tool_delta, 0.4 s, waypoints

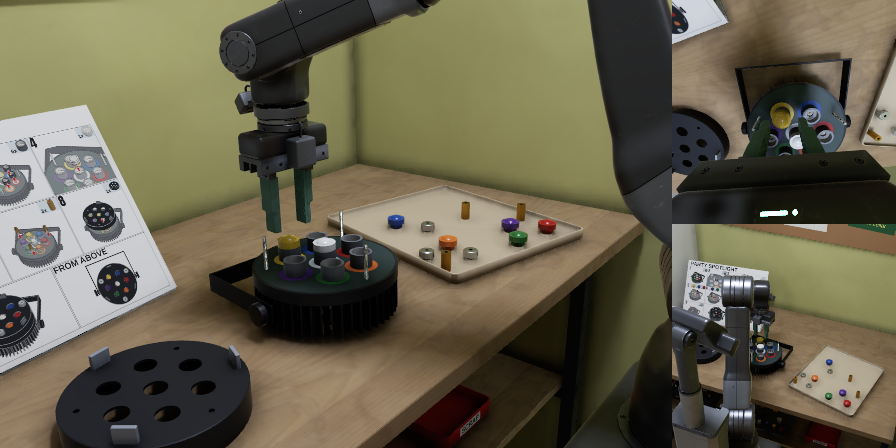R -74 286 818, 0 100 0, 73 0 68, 40. Base. Camera 414, -1 34 94, 100 4 0

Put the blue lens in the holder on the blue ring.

R520570474500500498500 B500500500
